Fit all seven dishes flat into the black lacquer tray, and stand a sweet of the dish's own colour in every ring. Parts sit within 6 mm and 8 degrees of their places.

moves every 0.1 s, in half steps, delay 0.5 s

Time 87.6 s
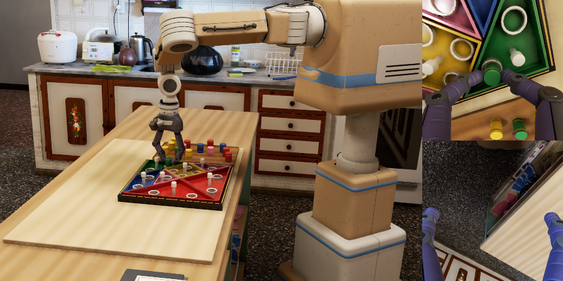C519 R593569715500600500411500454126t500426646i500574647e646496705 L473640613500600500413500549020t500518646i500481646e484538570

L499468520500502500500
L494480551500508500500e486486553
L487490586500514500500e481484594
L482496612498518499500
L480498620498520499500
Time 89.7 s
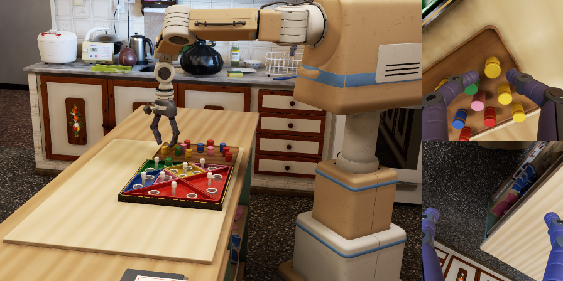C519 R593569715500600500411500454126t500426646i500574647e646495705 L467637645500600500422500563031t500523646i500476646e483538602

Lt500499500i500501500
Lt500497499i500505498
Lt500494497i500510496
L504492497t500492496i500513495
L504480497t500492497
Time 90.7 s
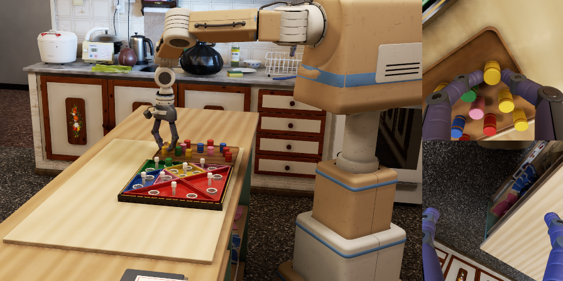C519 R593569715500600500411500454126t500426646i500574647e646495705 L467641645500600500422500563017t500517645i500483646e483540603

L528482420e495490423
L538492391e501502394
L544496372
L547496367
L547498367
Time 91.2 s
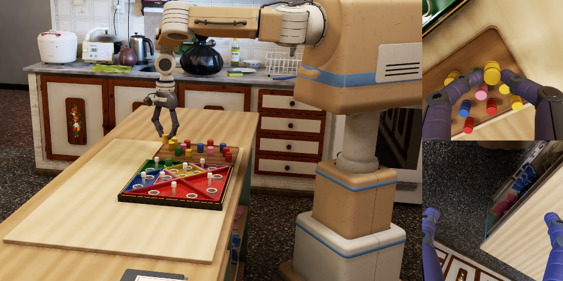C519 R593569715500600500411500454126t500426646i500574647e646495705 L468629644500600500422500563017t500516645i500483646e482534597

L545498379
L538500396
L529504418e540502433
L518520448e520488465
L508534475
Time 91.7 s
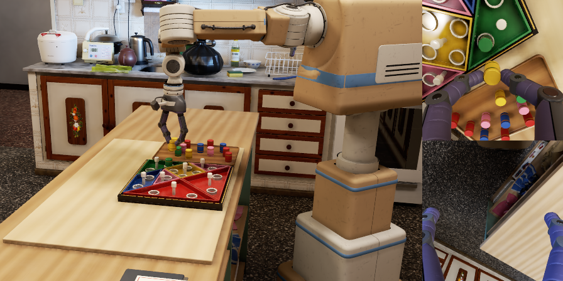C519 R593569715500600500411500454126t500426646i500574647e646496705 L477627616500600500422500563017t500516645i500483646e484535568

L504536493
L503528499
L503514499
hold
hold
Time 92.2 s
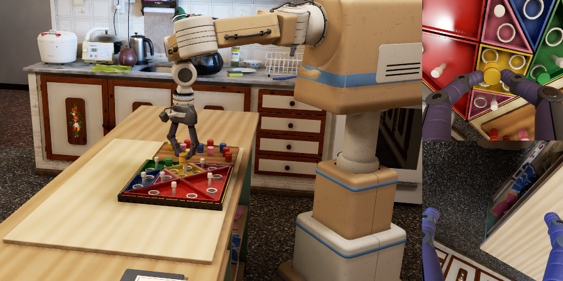C519 R593569715500600500411500454126t500426646i500574647e646496705 L485629593500600500422500563017t500516645i500483646e495538546

hold
L502502501
L502508501
L502512501
L502512501
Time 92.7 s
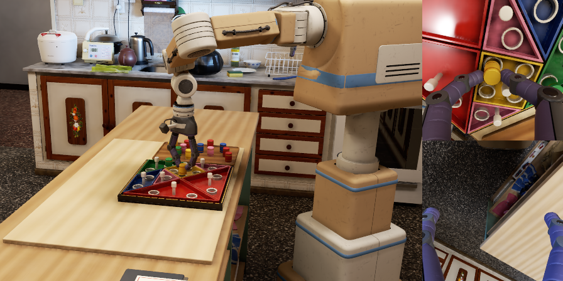C519 R593569715500600500411500454126t500426646i500574647e646496705 L485636592500600499422500563017t500516645i500483646e494538547

L503510499
L503506499
L503502499
hold
hold
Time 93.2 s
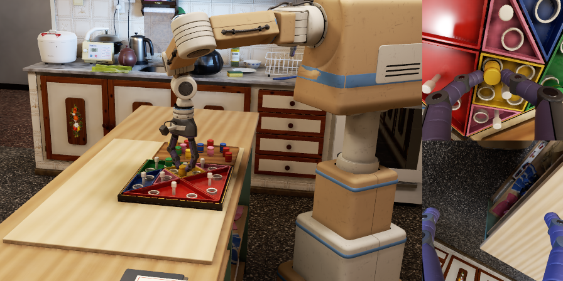C519 R593569715500600500411500454126t500426646i500574647e646496705 L485637592500600500422500563017t500516645i500483646e493538548

Lt500494498i500509497
L503496499t500498499i500503499
Lt500501500i500499500
L503494499t500503500i500497500
L503490499t500505500i500495500
L503484499t500509500i500492500
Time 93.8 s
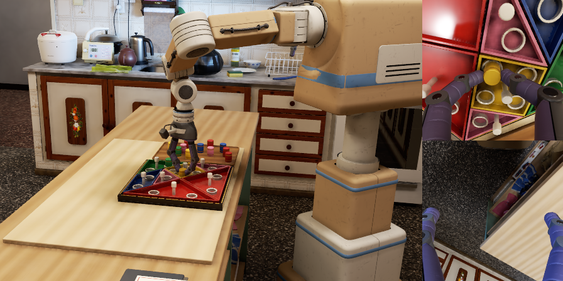C519 R593569715500600500411500454126t500426646i500574647e646496705 L485639592500600500422500563017t500517645i500483646e493538549

L503476499t500507500i500494500
L502468501500502500500
L503466508500504500500
L505468521500506500500i500499501
L506480553500516500500
L508490585500528500500
L508496615500538500500
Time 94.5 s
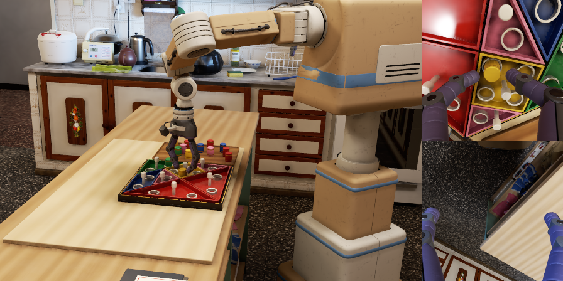C519 R593569715500600500411500454126t500426646i500574647e646496705 L485637592500600500422500563034t500526646i500475646e494538548

L510496633500542500500
L512496642500544500500e463498645
L512498628502542501500e479494636
L509502604503534499500
L507510569503522499500
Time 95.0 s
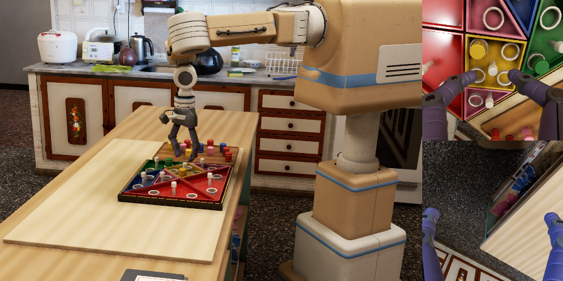C519 R593569715500600500411500454126t500426646i500574647e646496705 L485631602500600500430500572037t500527646i500473647e489538555

L506516537502512501500
L503518511
hold
L503502499
hold
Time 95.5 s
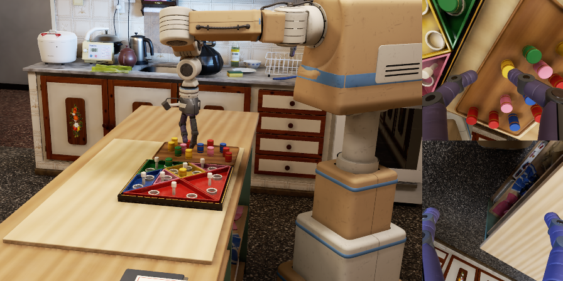C519 R593569715500600500411500454126t500426646i500574647e646496705 L487632635500600499460501592037t500527646i500473647e481537588

hold
L503506499t500496501i500506500
L501514498
L501520498t500496500i500506499
L503518499t500494500i500506500
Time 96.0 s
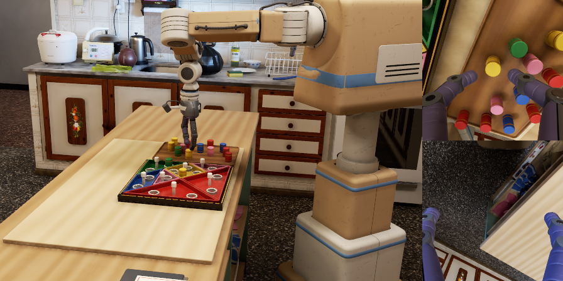C519 R593569715500600500411500454126t500426646i500574647e646496705 L487636640500600500465500594037t500527646i500473647e482539594

L503512499t500494500i500506500
L503506499t500495500
Lt500494500i500506500
Lt500497499i500504498
Lt500495497i500509496
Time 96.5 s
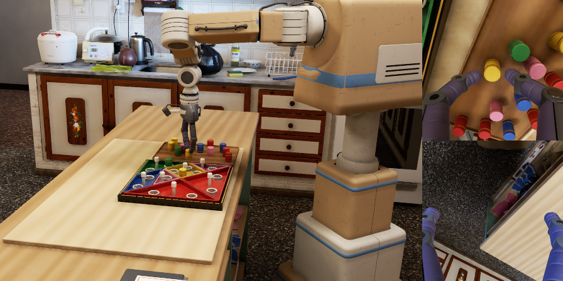C519 R593569715500600500411500454126t500426646i500574647e646496705 L487639640500600500465500594027t500523646i500479647e482540594

Lt500492496i500514494
L504496497
L503490499t500491497
L503478499
L503466499
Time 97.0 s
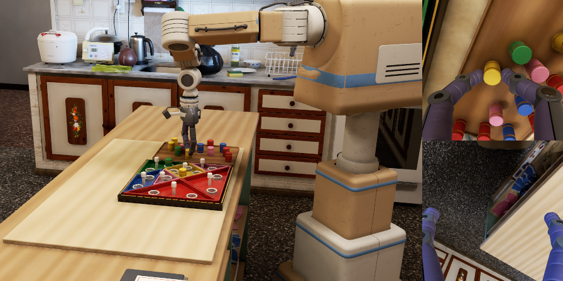C519 R593569715500600500411500454126t500426646i500574647e646496705 L487641640500600500465500594018t500517647i500483647e482541595

L504450497
L505438494
L508446477
L511462454
L516482421
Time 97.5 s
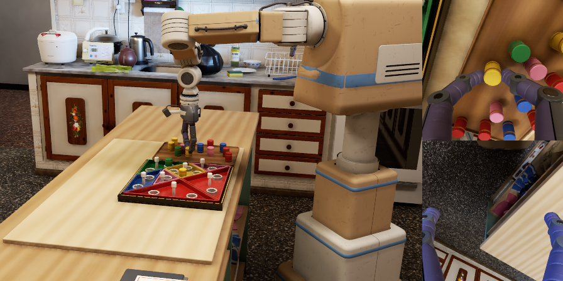C519 R593569715500600500411500454126t500426646i500574647e646496705 L487639640500600500465500594016t500517646i500484646e482540594

L522492392
L527496374
L526498372
L522500392
L518506417
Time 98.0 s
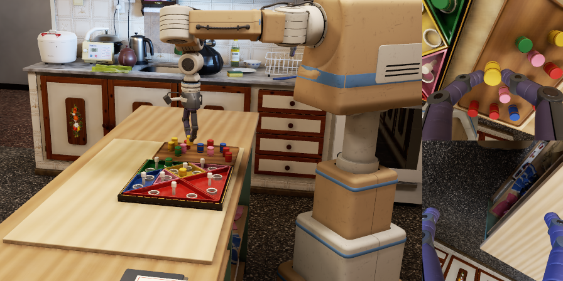C519 R593569715500600500411500454126t500426646i500574647e646496705 L488627633500600501465499594016t500517646i500484646e481536587

L511520452
L508532477
L503534495
L503528499
L503516499
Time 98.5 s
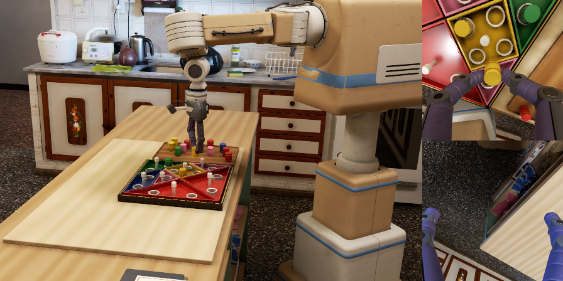C519 R593569715500600500411500454126t500426646i500574647e646496705 L494627604500600501465499594016t500517646i500484646e488538557

hold
hold
hold
L503500499
L503506499
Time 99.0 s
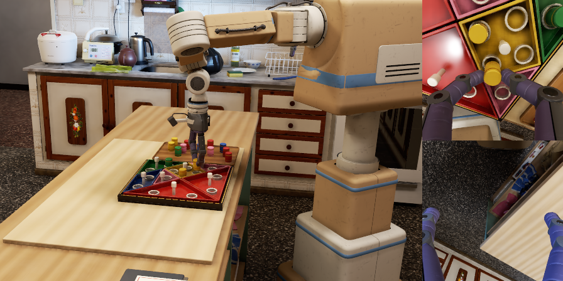C519 R593569715500600500411500454126t500426646i500574647e646496705 L495635599500600500465500594016t500517646i500484646e490538554

L503510499
L503512499
L504510497
L503506499
L503502499
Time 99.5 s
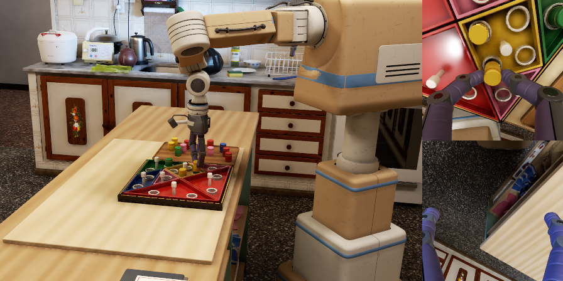C519 R593569715500600500411500454126t500426646i500574647e646496705 L495636599500600500465500594016t500517646i500484646e490538554

hold
hold
hold
L503496499t500496499i500506498
Lt500501500i500501500
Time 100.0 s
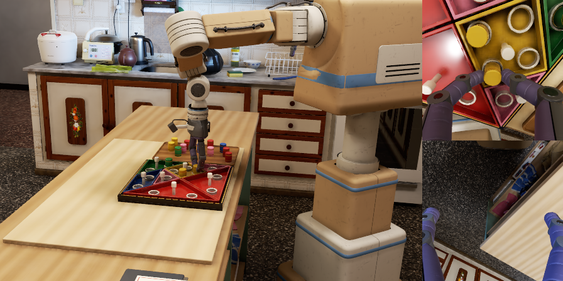C519 R593569715500600500411500454126t500426646i500574647e646496705 L495639599500600500465500594016t500517646i500484646e489539555

Lt500502500i500498500
L503494499t500504500i500496500
L503490499t500508500i500491500
L503484499i500491500
L503476499i500494500
L502468501
L502466505
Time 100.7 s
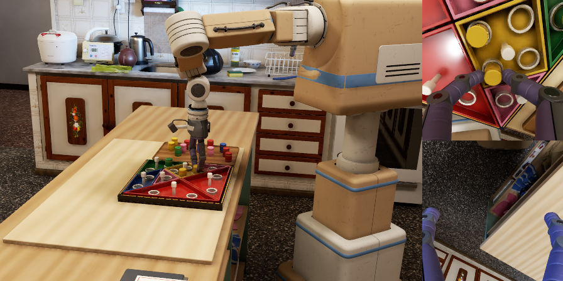C519 R593569715500600500411500454126t500426646i500574647e646496705 L495639599500600500465500594020t500519646i500482647e489539555

L500468513
L493478539
L485488569
L478496599e458498607
L474498619e462492625
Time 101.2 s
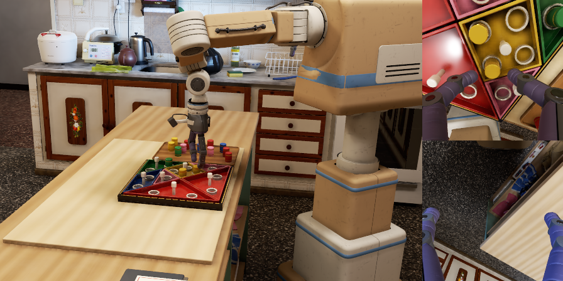C519 R593569715500600500411500454126t500426646i500574647e646496705 L495634599500600500465500594036t500527646i500474647e490538553

L471496629e474488633
L472496632
L473494626
L477498614
L483504584
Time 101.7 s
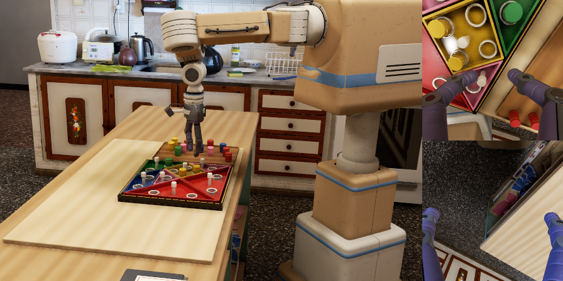C519 R593569715500600500411500454126t500426646i500574647e646496705 L491631616501600500465500594036t500527646i500474647e485538566

L490512558501500503500
L495516527
L500516509
L501510498
hold
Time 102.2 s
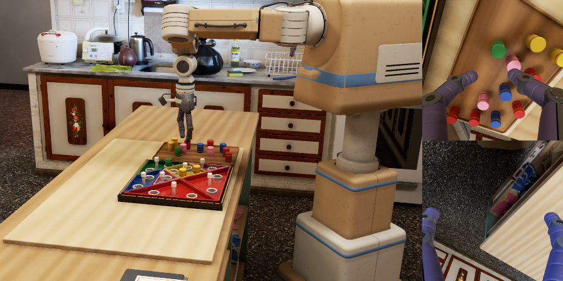C519 R593569715500600500411500454126t500426646i500574647e646496705 L483632648501600500465501594036t500527646i500474647e482536598

hold
hold
L504506500t500495500i500505500
L505514498
L505520498t500495500i500505500
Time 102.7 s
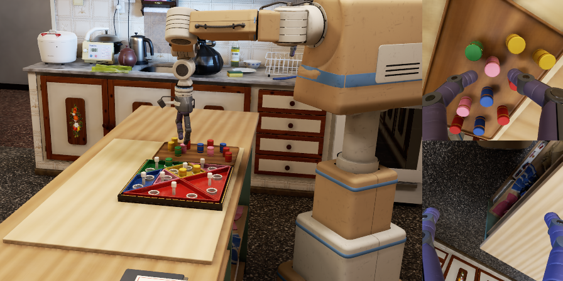C519 R593569715500600500411500454126t500426646i500574647e646496705 L482636653500600500465500594036t500527646i500474647e484539606

L503518499t500495500i500505500
L503512499t500495500i500505500
L503506499t500495500i500505500
Lt500495500i500505500
Lt500498499i500503499
Lt500495498i500508497
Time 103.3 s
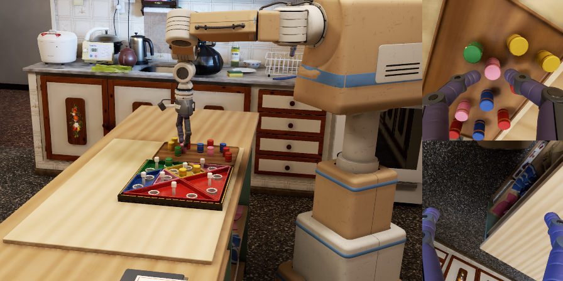C519 R593569715500600500411500454126t500426646i500574647e646496705 L482639653500600500465500594027t500522646i500478647e484540607

Lt500492497i500513495
L504494497t500492497i500513495
L504490497t500491496i500514495
L503478499
L503462499t500491497
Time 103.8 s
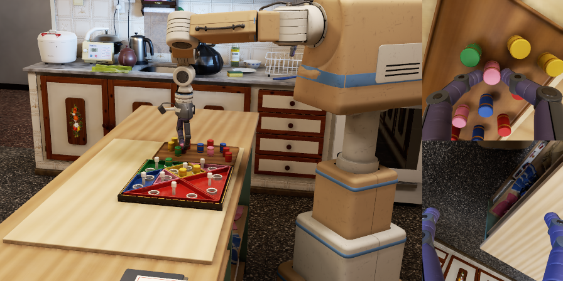C519 R593569715500600500411500454126t500426646i500574647e646496705 L482641653500600500465500594019t500517647i500482647e484542608

L504444497
L503434490500498500500
L500448466
L495468436498494499500
L490484398498492499500
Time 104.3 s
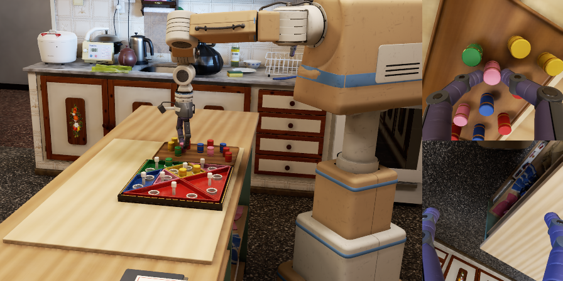C519 R593569715500600500411500454126t500426646i500574647e646496705 L482639653500600500465500594017t500516646i500483646e484541607

L485494373500490500500
L484498357500490500500
L484498352498488499500
L485496350498488499500
L485496355498488499500
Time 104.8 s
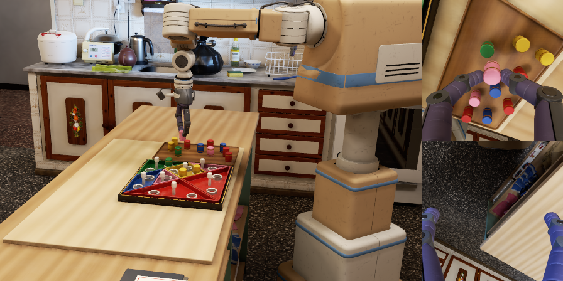C519 R593569715500600500411500454126t500426646i500574647e646496705 L481627646500600500463500593017t500516646i500483646e482535598

L489498375500490500500
L490504398500492500500
L494518434
L496532469
L500536491497498501500
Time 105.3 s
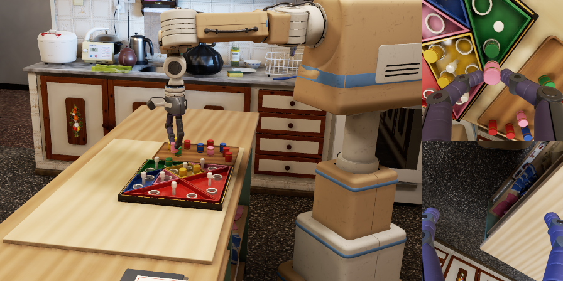C519 R593569715500600500411500454126t500426646i500574647e646496705 L477627611500600500454500589017t500516646i500483646e486537563

L501532498
L503516499
hold
hold
hold
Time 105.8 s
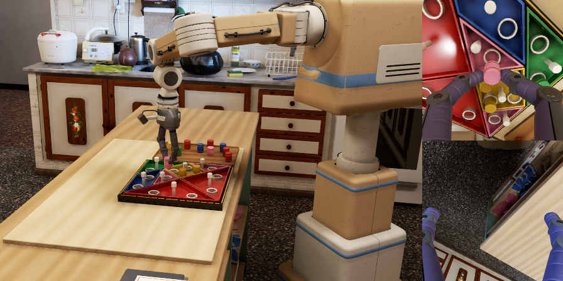C519 R593569715500600500411500454126t500426646i500574647e646496705 L474631589501600500449500586017t500516646i500483646e495538546

L502502501502500501500
L501506503
L502510501
L502512501
L503510499
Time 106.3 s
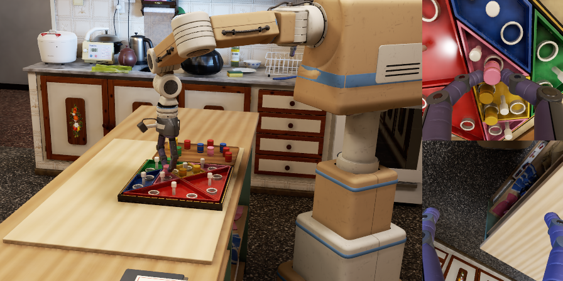C519 R593569715500600500411500454126t500426646i500574647e646496705 L474636589500600500449500586017t500516646i500483646e494538548

L503506499
hold
L503498499
hold
hold
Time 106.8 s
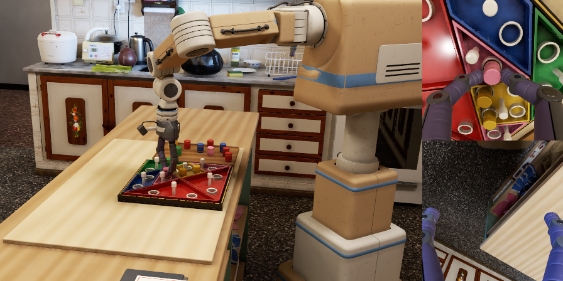C519 R593569715500600500411500454126t500426646i500574647e646496705 L474638589500600500449500586017t500516646i500483646e493538549

Lt500496499i500507498
L503496499t500499500i500501500
Lt500502500i500498500
L503494499t500504500i500496500
L503490499t500510500i500491500
L503484499i500492500
L503476499i500495500
L503470499t500501500
L503466506
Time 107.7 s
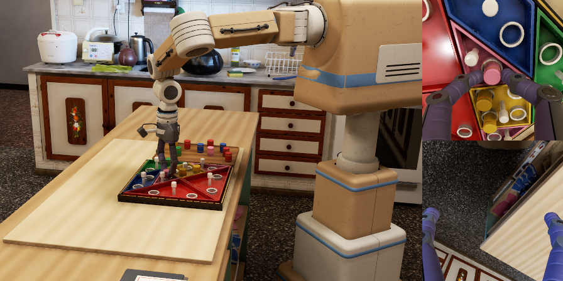C519 R593569715500600500411500454126t500426646i500574647e646496705 L474639589500600500449500586019t500518646i500482647e493538549

L505468516
L507478542
L510490573
L511496605
L512496624
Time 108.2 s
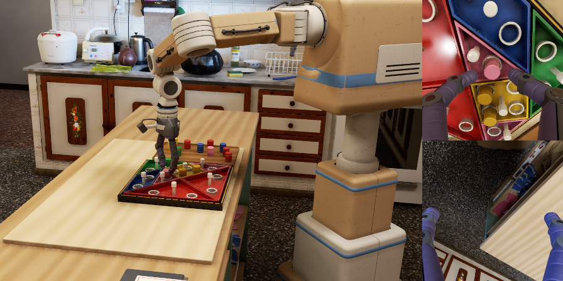C519 R593569715500600500411500454126t500426646i500574647e646496705 L474635589500600500449499586037t500527646i500474647e494538547

L514496634
L515496636
L514496629
L513498617e493498622
L512504594502502501500e501500598
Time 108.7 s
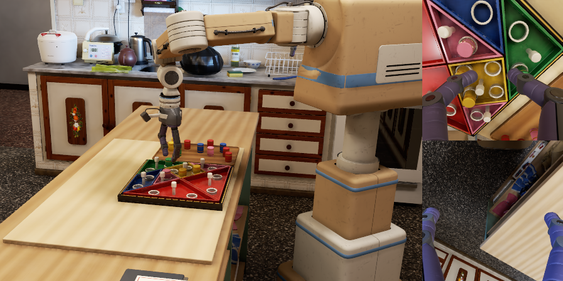C519 R593569715500600500411500454126t500426646i500574647e646496705 L475631603500600500449500586036t500527646i500474647e488537558

L508510563
L506516528
L503516508
hold
L503500499
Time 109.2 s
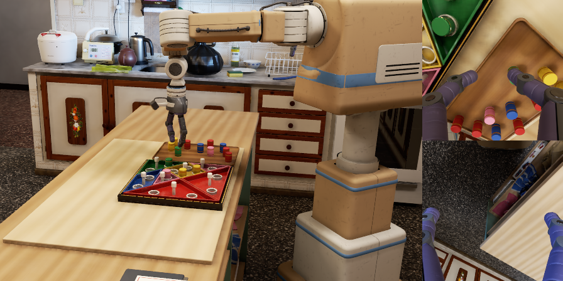C519 R593569715500600500411500454126t500426646i500574647e646496705 L477632637500600500449500586036t500527646i500474647e481538589

hold
hold
L503506499t500494500i500505500
L502516496
L502520496t500494500i500505500
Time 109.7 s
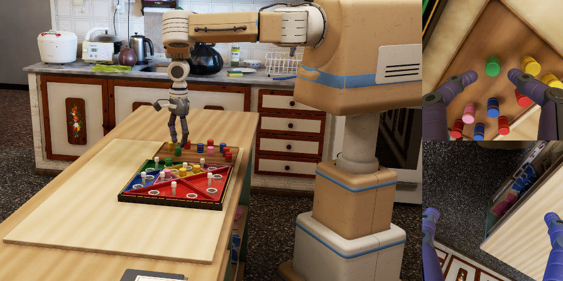C519 R593569715500600500411500454126t500426646i500574647e646496705 L478636645500600500449500586036t500527646i500474647e482540598

L504518497t500494500i500505500
L503512499500498500500t500494500i500505500
L503506499t500494500i500505500
Lt500499500i500501500
Lt500496498i500506498
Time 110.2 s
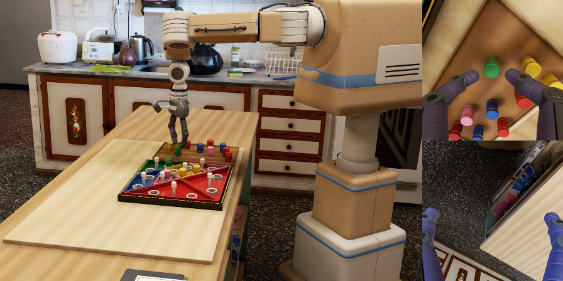C519 R593569715500600500411500454126t500426646i500574647e646496705 L478637645500600500449500586029t500522646i500477647e482541598

Lt500493497i500511496
L503492499t500491496i500514495
L503478499i500514495
L504462497t500491497
L502446496i500514495
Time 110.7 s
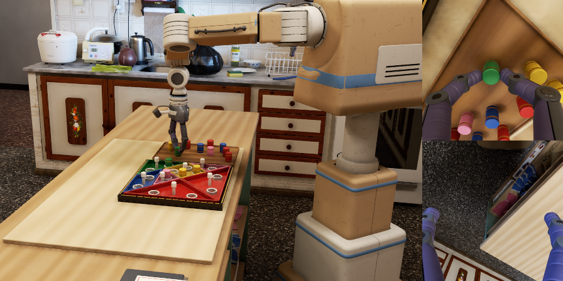C519 R593569715500600500411500454126t500426646i500574647e646496705 L478641645500600500449500586019t500516647i500481647e483543599

L501436494
L491446473
L482466448
L466484413
L454492388
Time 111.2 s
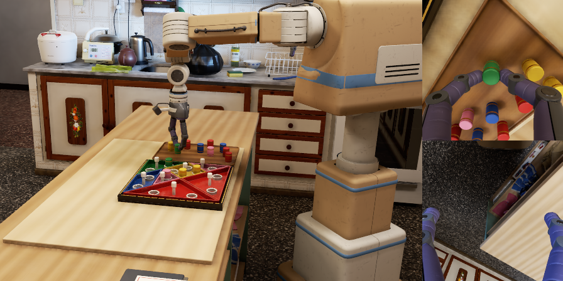C519 R593569715500600500411500454126t500426646i500574647e646496705 L478638645500600500449500586017t500515646i500482647e482541598

L449496372
L449496372
L458498390
L466502413
L480518447
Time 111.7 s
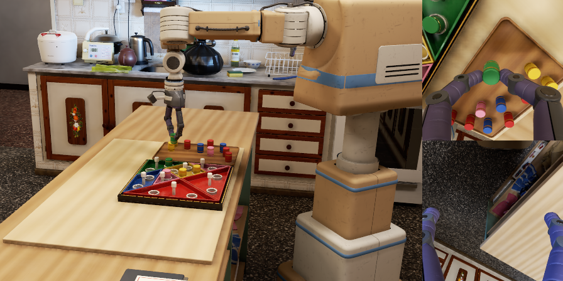C519 R593569715500600500411500454126t500426646i500574647e646496705 L474627635500600501449500586017t500515646i500482647e481537586

L491532475
L499536493
L504530497499500502500
L504516497
hold
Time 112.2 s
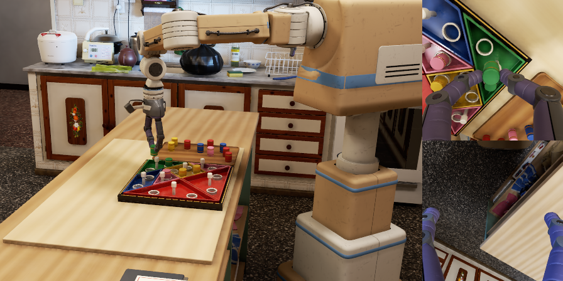C519 R593569715500600500411500454126t500426646i500574647e646496705 L462628606500600501449500586017t500515646i500482647e486537563

hold
hold
L501496503
L500496504
L503498504
